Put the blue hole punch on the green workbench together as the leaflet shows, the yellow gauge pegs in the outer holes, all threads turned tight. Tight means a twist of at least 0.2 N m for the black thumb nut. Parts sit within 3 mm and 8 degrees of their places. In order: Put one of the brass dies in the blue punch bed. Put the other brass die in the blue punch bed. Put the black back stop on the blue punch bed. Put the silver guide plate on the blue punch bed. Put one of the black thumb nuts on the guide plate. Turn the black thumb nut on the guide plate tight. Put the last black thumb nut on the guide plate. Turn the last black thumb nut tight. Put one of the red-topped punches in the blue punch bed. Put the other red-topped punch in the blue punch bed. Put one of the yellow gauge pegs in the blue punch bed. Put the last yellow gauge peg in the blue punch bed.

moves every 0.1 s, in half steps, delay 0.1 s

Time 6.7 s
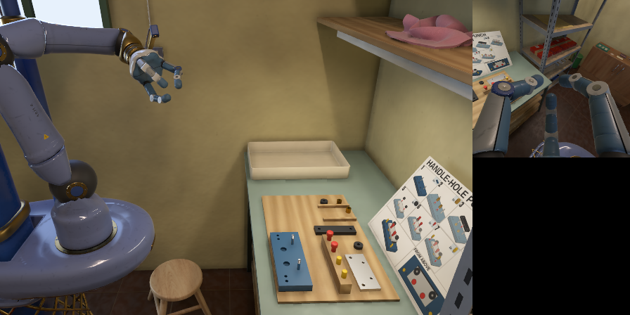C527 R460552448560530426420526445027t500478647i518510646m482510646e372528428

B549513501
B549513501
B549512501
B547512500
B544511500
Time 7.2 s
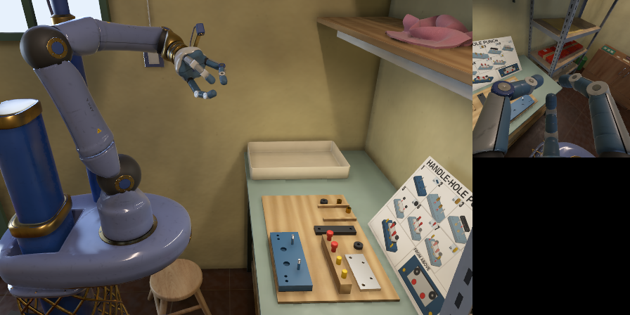C527 R484552456561530426421526445027t500478647i518510646m482510646e398528437

B540510501
B535509501
B530508500
B524506500
B517505500
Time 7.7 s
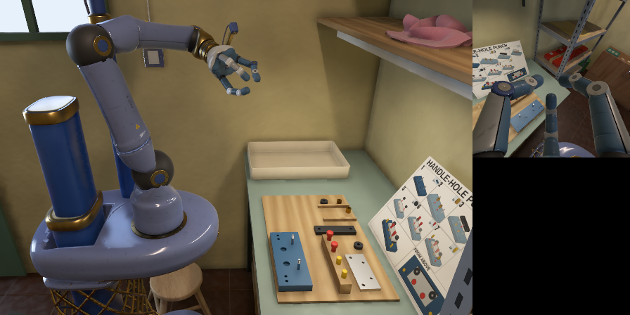C527 R506552462561530426421526445027t500478647i518510646m482510646e418528443

B510503500
hold
hold
hold
hold
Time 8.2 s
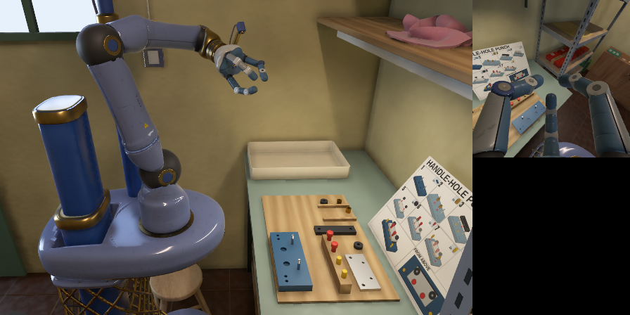C527 R509552463561530426421526445027t500478647i518510646m482510646e423528445

hold
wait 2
R504502503503500501500
R513508509506500504500
R525518519511502508500
R538528528514504511500
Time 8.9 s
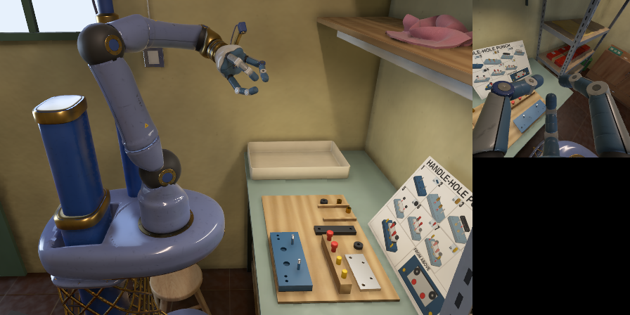C527 R511553464560532427420526446027t500478647i518510646m482510646e424527445

R549536537520504515500
R559546545527506516500
R569558551531508518500
R578570560534512519500
R584580564538516519500
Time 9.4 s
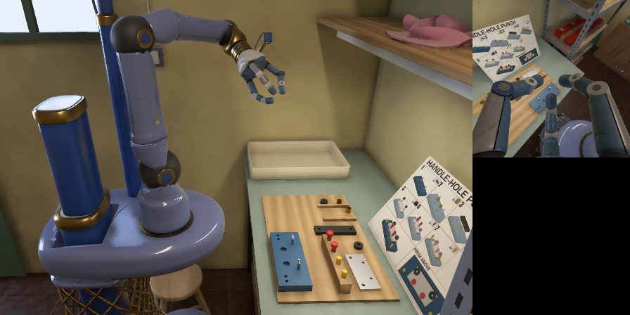C527 R524565476550555433414525456027t500478647i519510646m482511646e441524455

R590590568543520520500
R594600568543522520500
R599608568544526517500
R600616565542530513500e614554552
R600622561541532511500e611566551
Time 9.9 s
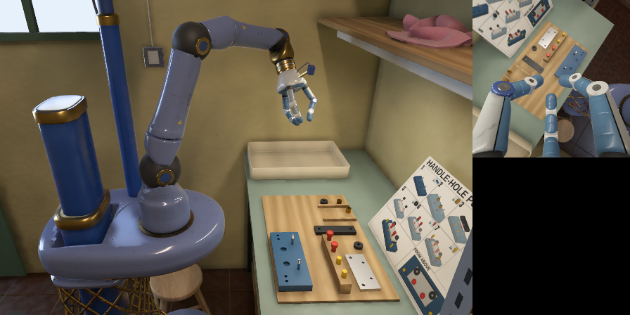C527 R548591495524584451403519484027t500478647i519511646m481511646e473531470

R598626557537534509500e607576542
R598630546537534507500e602582533
R590630539533534504500e590588526
R582624532529534501500e577590518
R575618526527530500500e566590513
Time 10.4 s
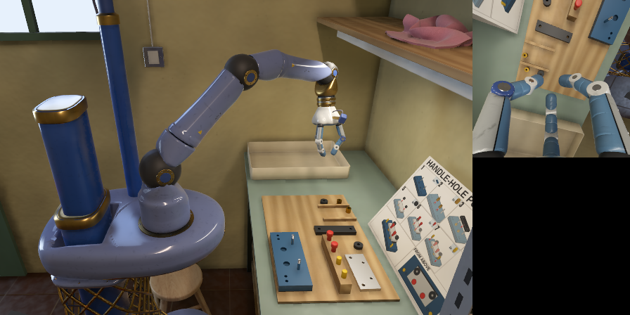C527 R573626509504597476403509522027t500478647i519511646m481511646e503553482

R565610520524528500500e554586507
R553600514519526498500e544578503
R543588511516522497500e533566500
R535572508514518498500e524556500
R526554503510514497500
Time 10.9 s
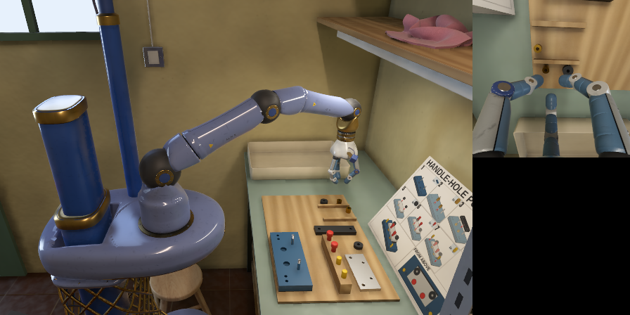C527 R589655515499600494412502547027t500478647i519511646m481511646e518577485

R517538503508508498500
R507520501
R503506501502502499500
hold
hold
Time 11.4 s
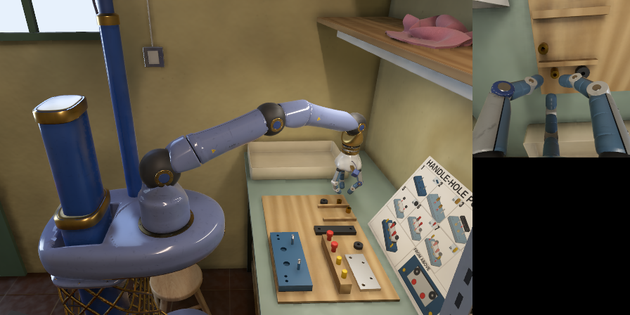C527 R593664516500600500415500553027t500478647i519511646m481511646e521585484

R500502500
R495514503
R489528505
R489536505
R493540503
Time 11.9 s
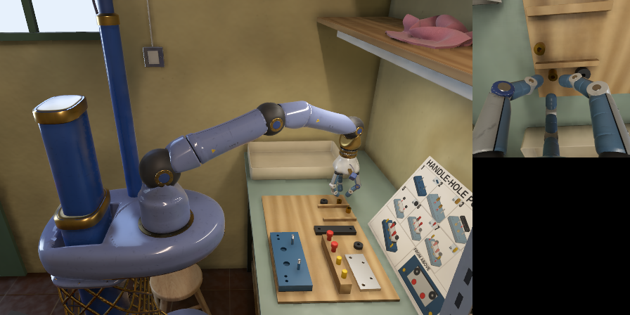C527 R592669517500600500415500553027t500478647i519511646m481511646e520585485

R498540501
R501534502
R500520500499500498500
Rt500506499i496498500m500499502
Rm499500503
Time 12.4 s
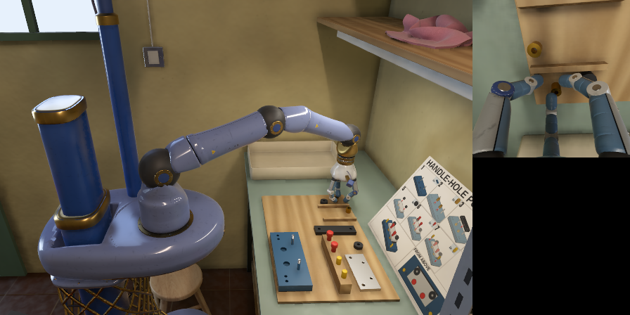C527 R592675518501600501415500553025t500479647i519511646m484509644e521587485

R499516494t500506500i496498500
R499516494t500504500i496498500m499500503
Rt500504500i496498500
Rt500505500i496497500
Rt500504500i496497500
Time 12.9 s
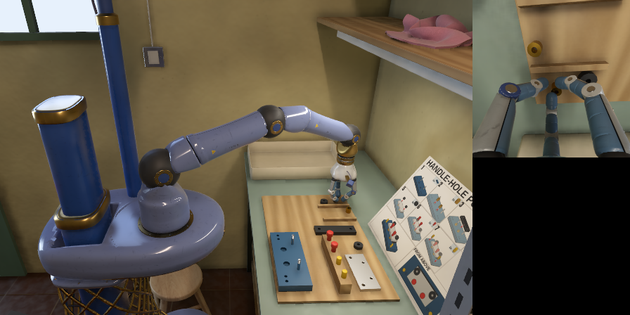C527 R592675518501600501415500553014t500487646i512507647m485509644e521587485

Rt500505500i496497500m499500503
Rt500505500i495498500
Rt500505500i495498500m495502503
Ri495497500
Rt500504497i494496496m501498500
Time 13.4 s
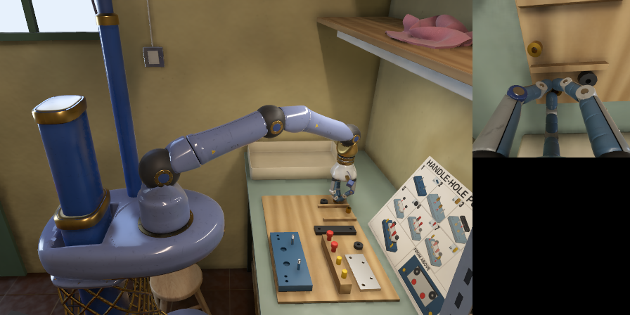C527 R592675518501600501415500553006t500494647i507505648m485510644e521587485

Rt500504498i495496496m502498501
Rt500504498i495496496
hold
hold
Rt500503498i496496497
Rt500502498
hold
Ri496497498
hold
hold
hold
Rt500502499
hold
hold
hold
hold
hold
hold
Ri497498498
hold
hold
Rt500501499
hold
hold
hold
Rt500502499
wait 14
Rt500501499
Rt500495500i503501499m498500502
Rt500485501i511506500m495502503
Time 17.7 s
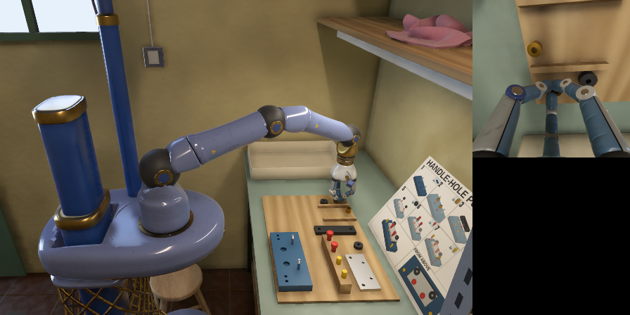C527 R592675518501600501415500553005t500494646i506505647m486509643e521587485

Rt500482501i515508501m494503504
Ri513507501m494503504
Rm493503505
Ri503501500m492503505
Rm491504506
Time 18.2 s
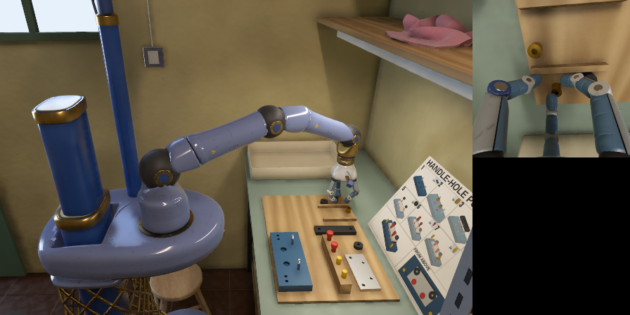C527 R592675518501600501415500553030t500475646i521513647m484510643e521587485

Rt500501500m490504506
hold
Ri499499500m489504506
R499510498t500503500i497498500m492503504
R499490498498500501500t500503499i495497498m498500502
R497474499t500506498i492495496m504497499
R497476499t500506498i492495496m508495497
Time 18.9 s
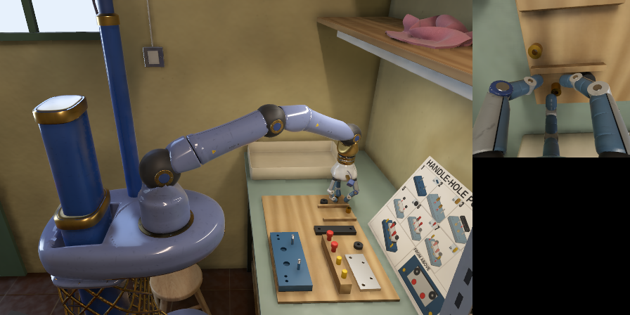C527 R591674517500600501415500553028t500478646i519511646m481511646e521586485

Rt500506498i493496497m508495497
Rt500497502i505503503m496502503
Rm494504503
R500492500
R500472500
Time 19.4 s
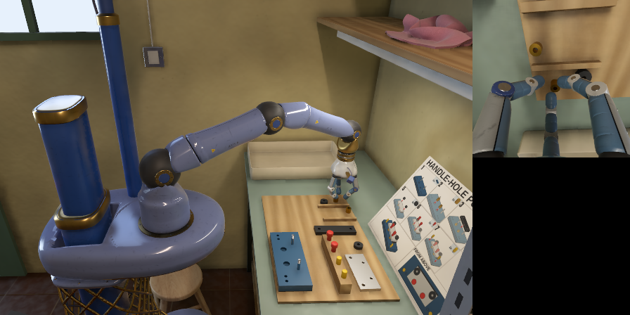C527 R591671517500600500415500553024t500480646i517510646m483510646e520584485

R500454500
R500440500
R500436500
R499446498
R499462498
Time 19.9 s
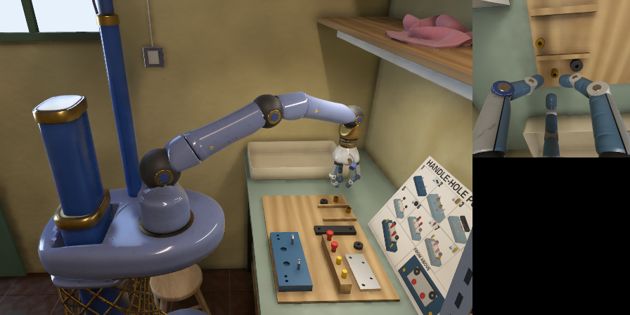C527 R591657517501600500415500553027t500479647i519511646m482511646e518579484

R500482500
hold
hold
hold
R497518504500512500500
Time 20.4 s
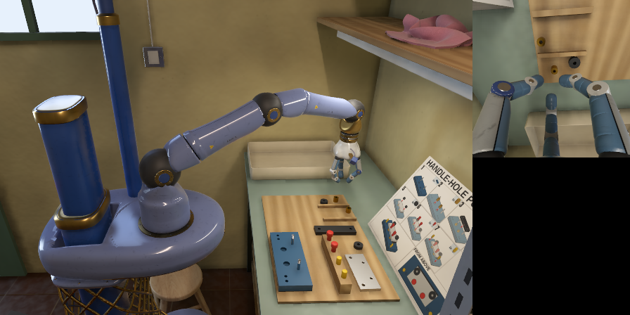C527 R591654517501600500415500553027t500479647i519511646m482511646e518577484

R496540511500526500500
R493562517500538500500
R492574520500542500500
R494566516500536500500
R496548511500526500500
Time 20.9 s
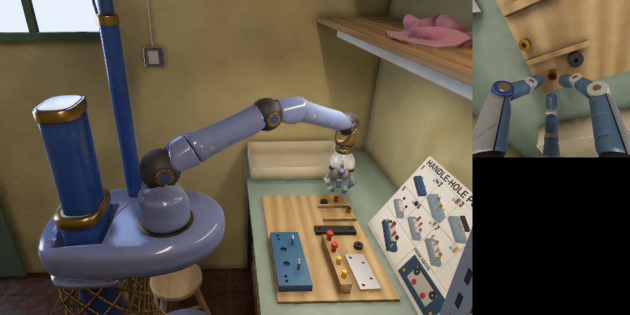C527 R590668521500600500434500575027t500479647i519511647m482511646e519582487

R498526505500514500500
hold
R500500500
hold
hold
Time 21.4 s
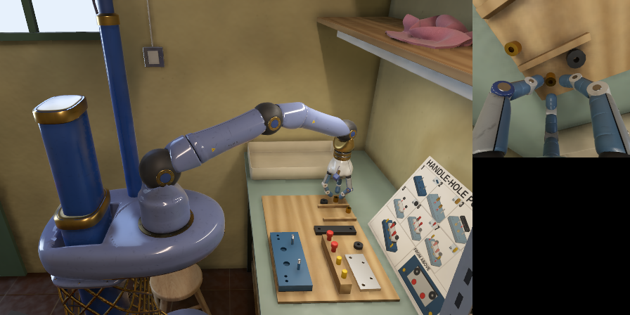C527 R589673522500600500441501581027t500479647i519511646m482511646e519586489

R500516500
R501530497503500501500t500503500i498499500m502499500
R501522497t500505500i496497500m504498500
R500508500t500505500
Rt500505500i496497500m504497500
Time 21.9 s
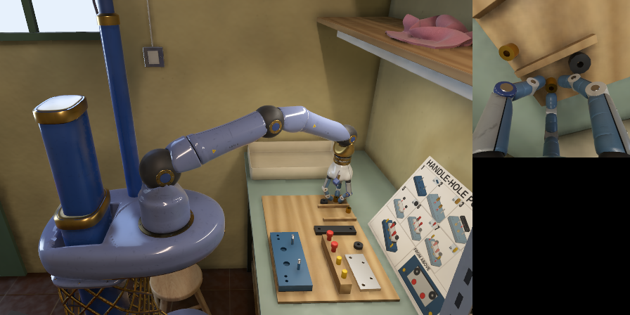C527 R590677522500600501441499581021t500482647i516509647m484510646e520588488

Rt500505500i496498500m504497500
Rt500505500i495498500m504497500
Rt500503498i496498498m504498498
Rt500509495i488493493m511493493
Rt500515492i482489488m518489488
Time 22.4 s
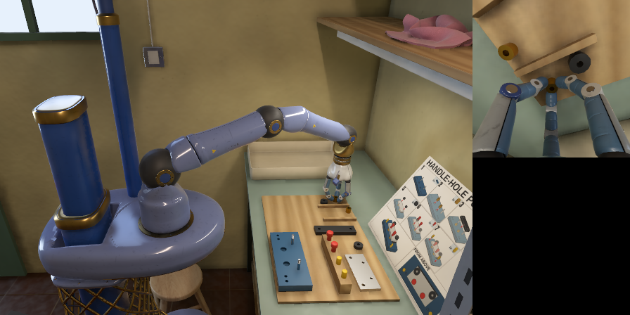C527 R590677522500600501441499581014t500486647i514508647m486508647e520588488

Rt500516491i480489487m520489487
hold
hold
R495472494t500514492i481488487
R488446484m520491488e483444497
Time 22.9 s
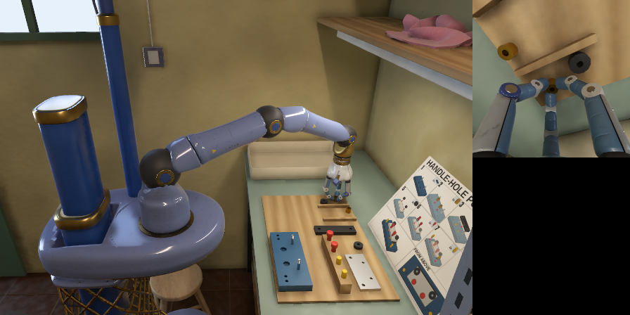C527 R589677522500600501441499581012t500488646i512508646m487507646e520588488

R468432462e471408485
R450434437498502501500
R437442419
R431454411
R427466408498502501500
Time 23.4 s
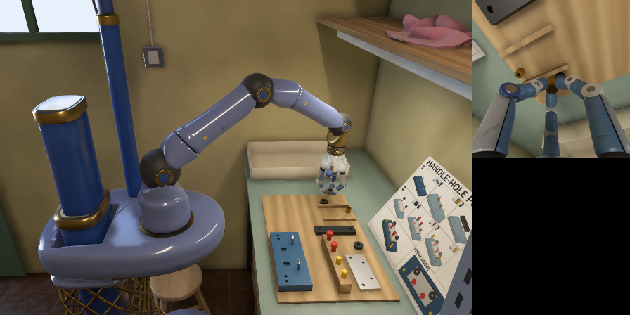C527 R577660507501600501442500582012t500488646i513507646m487507646e511563482

R426476405
R425482403
R425488403
R425496403496502502500
R426502405
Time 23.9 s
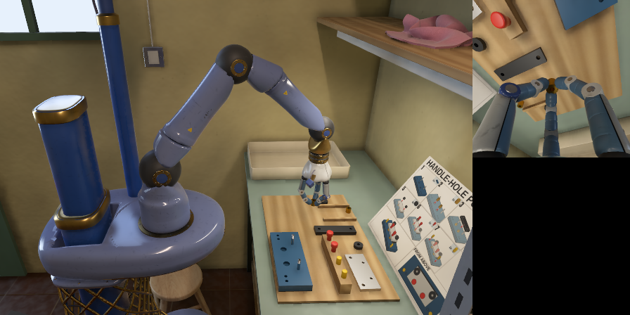C527 R557655481501600501443500582012t500488646i513507646m487507646e496542468

R426508405499502503500
R426516405499502503500
R429532407
R436546417498502501500
R455552442
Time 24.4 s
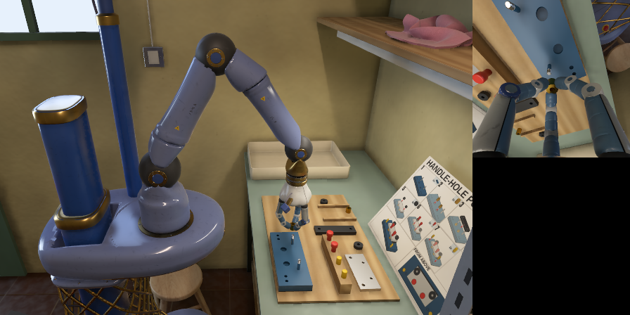C527 R537661456501600500445500584012t500487646i513507646m487507646e485534457

R474550468e527516496
R489532487
R498510496498500501500
hold
hold
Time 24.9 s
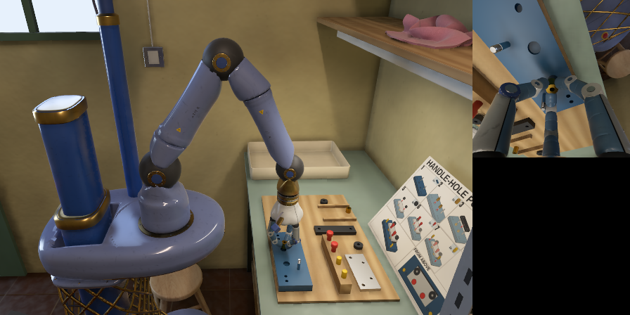C527 R532669449500600500446500584012t500487646i513507646m487507646e489537454

R499508503501500502500
R497516504502500504500t500514493m520491488
R498514501502500504500
R500510500
R500506500
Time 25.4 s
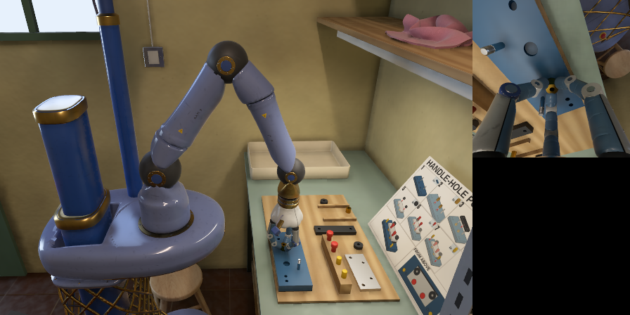C527 R531672450498600500446499584012t500487646i513507646m488507646e492538454

R500504500
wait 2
R500500500
hold
Rt500513493i483489489m518492489
Rt500506498i492495496m509496496
Rt500499500i500501500m500500501
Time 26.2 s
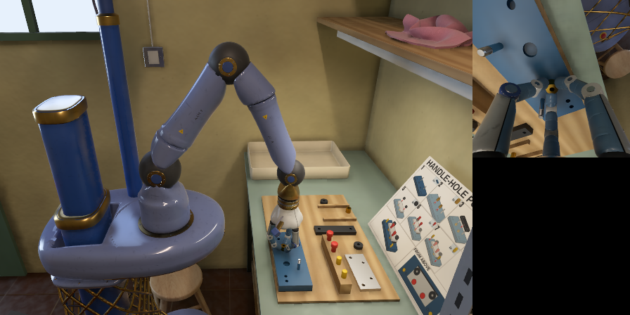C527 R531673450498600500446499584012t500487646i513507646m488508646e493539454

Ri501500500m499500500
Rt500498499i501500499m499501499
Rt500498499i501501499m498501499
Rt500496500i502502500m497502500
Rt500493500i505503500m495503500
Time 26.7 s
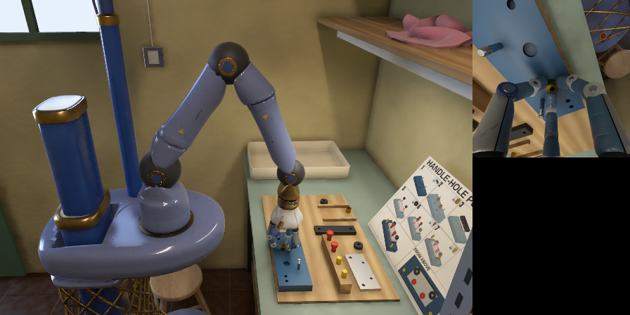C527 R531673450498600500446499584017t500484646i515508646m485509646e493539454

Rt500495501i504502501
hold
Rt500498500
hold
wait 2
R500480500
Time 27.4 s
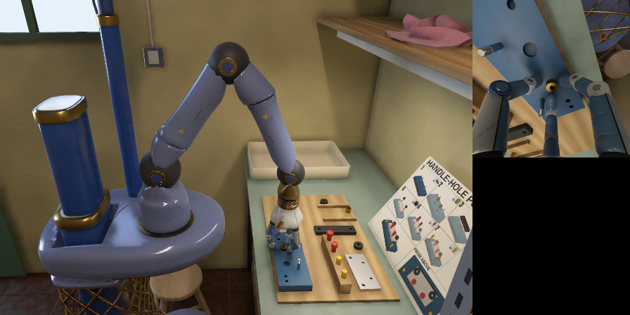C527 R531673450498600500446499584029t500477646i519511647m481512646e493539454

R501458502501500497500t500501501m500499501
R505450506502502486500t500502499i495497498m503498499
R516456515507504472500t500501500i499500499m501499500
R539466535511506457500
R558474552514510445500i502501501
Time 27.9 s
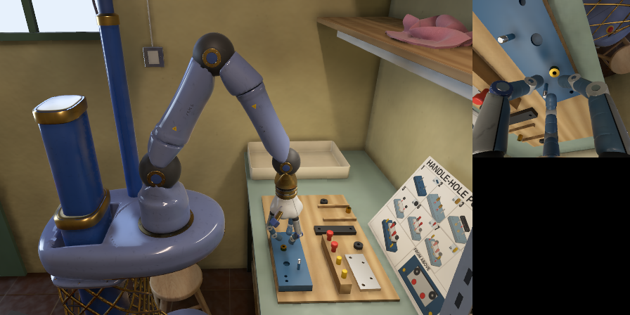C527 R533663452509600503447503585025t500479646i517510646m482510646e483533453

R577484568514514442500
R591490574515516448500
R600496583516516464500
R600502585515516480500
R600510585511516495500
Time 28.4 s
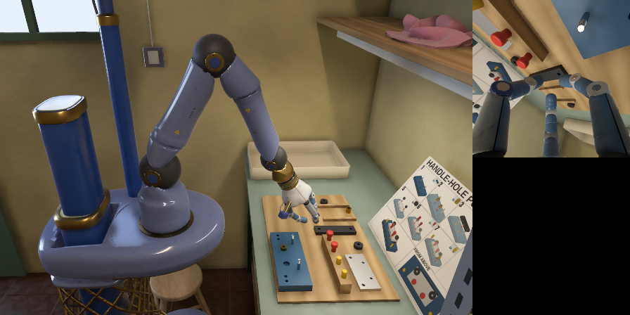C527 R556659469552585509462513591027t500478646i519511647m482510646e486535450

R597516582509514509500
R582518574504510518500
R567512561502508523500
R559508554500508524500e518562611
R558512548496508529500e533576584
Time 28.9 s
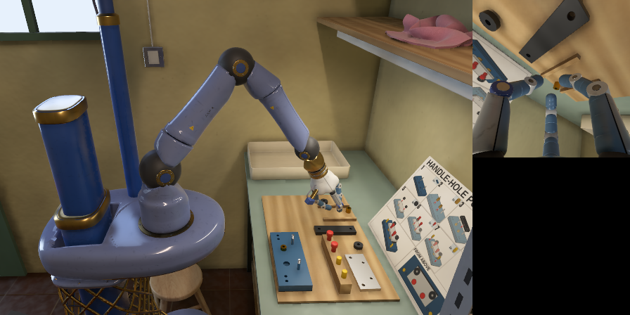C527 R578663488547588509472505596027t500478646i519511647m482510646e497547479

R559520545494508538500e553598564
R560526547494510543500
R549530537493508541500
R535532523493504537500
R518524514498502523500
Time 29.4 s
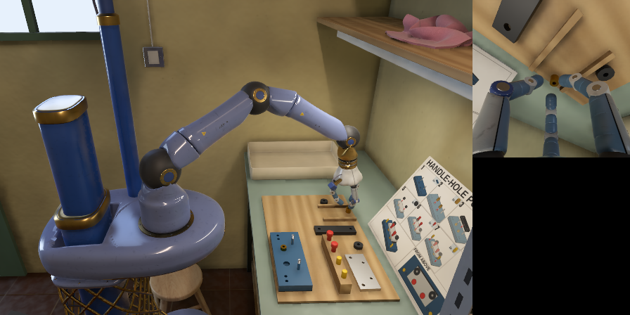C527 R594669501511599501480501598027t500478646i519511647m482510646e512575493

R506512504501500511500
R500500500
R500498500502500499500
hold
hold
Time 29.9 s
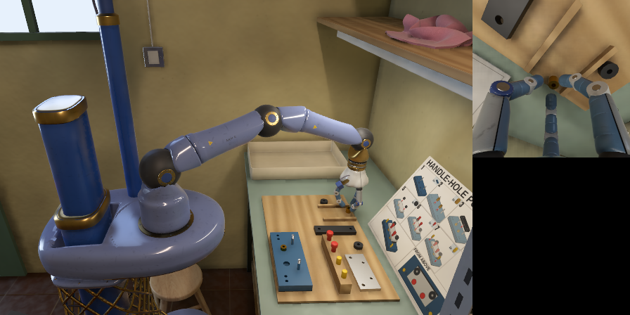C527 R596672502500600499481501598027t500478646i519511647m482510646e519588490

hold
hold
R503498501
hold
hold
hold
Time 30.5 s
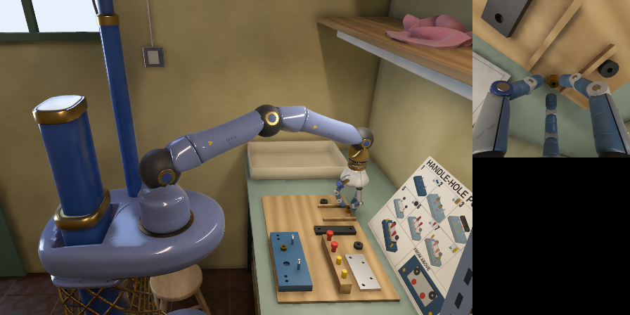C527 R597672503500600500481500598027t500478646i519511647m482510646e519588490

R500518500
R503534501t500502501i497498500m502499501
R503526505t500501500i497498499m502499500
R499508507t500507497i490495495m509495496
Rt500502499i498499499m502499499
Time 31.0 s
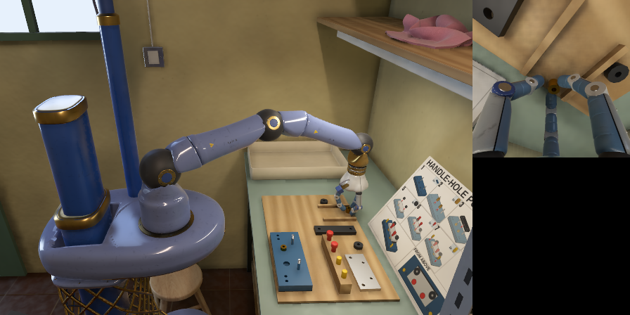C527 R597677503500600500481500598023t500480647i516509646m483510647e520592490

R499498503t500506498i493496497m508496497
Rt500510496i488493494m513493493
Rt500513494i483490490m517490490
hold
Ri485492491
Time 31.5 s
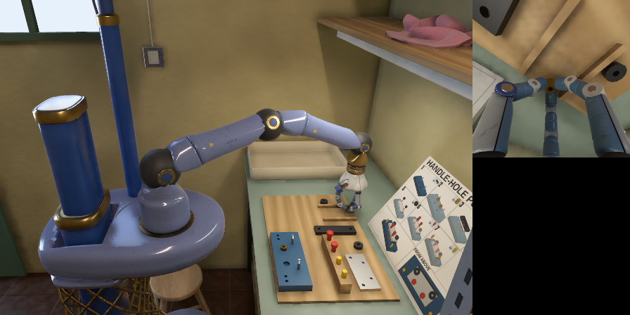C527 R597677504500600500481500598012t500485645i512506644m488507644e520591490

Rm515492491
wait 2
R490480489
R476462474
R450458446
R426466424496500500500e447392505
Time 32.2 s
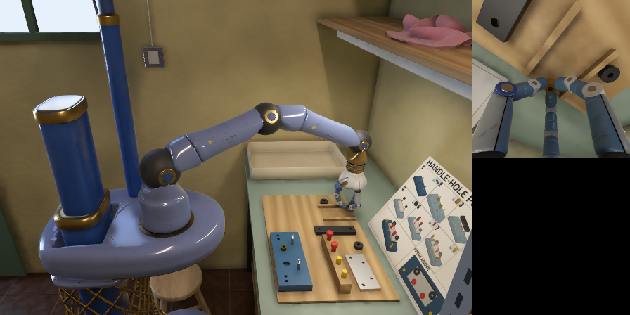C527 R594673501500600500481500598012t500485645i512506644m488506644e518585491

R413474411e446400499
R411480407496500500500
R412486404494502501500
R412488404
R412490404495500503500
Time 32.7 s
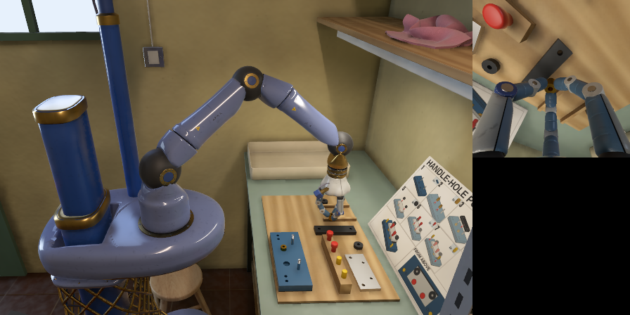C527 R572666478502600497482503598012t500485645i512506644m488506644e504558488

R411494403495500503500e464450466
R410498404e467456467
R412500404496502500500e470460461
R414504404494502501500
R416510407
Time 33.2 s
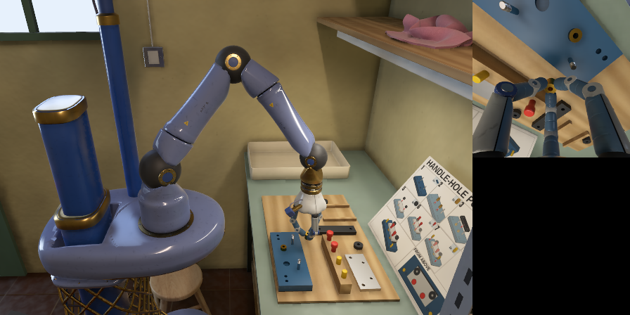C527 R547665452502600495482506598012t500485645i512506644m488506644e494544477

R431520424496500502500
R452526445
R476518474496500502500
R493506490
hold
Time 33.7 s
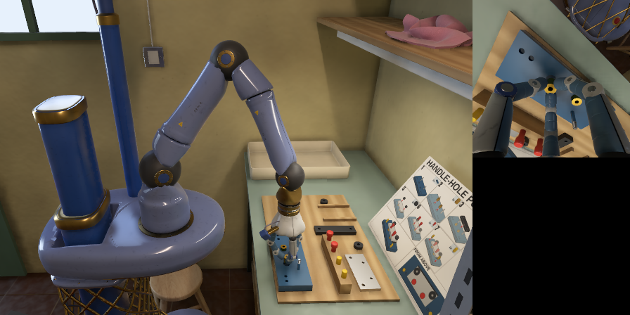C527 R531670435502600492482508598012t500485645i512506644m488506644e493540466

hold
hold
R501504502499502498500
R501508502
R501510502
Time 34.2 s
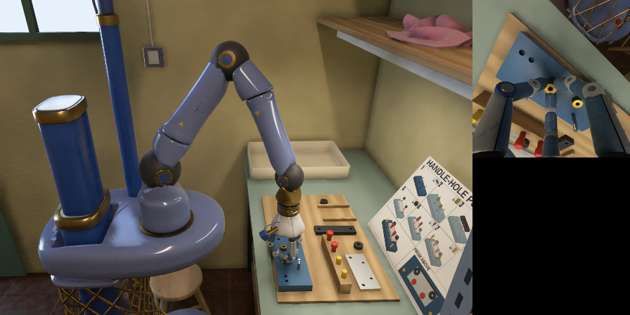C527 R531671435502600491483509598012t500485645i512506644m488506644e493540467

R503508501
R500506500
R500506500
hold
hold
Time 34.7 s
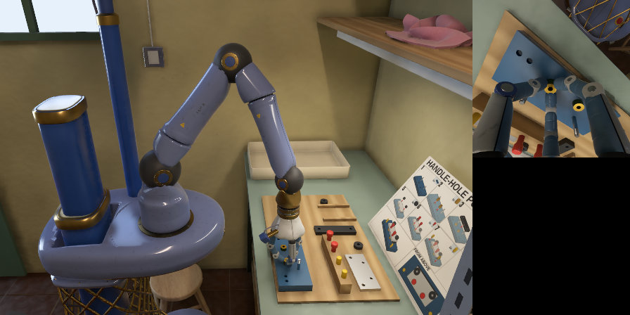C527 R531673435502600491483509598012t500485645i512506644m488506644e495541466

hold
Rt500506497i492496496m508496496
Rt500501500i499500500m501500500
Rt500499500i501500500m499500500
Rt500498500i501501500m499501500
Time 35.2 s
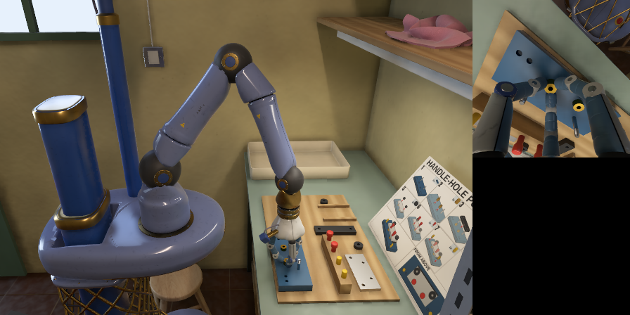C527 R531673435502600491483509598014t500484645i513507645m487507645e495541466

Rt500498499i501501499m498501499
Rt500498500i502501500m498501500
Rt500494501i506503501m494504501
Ri507504501m494504501
Rt500495501i506504501m494504501
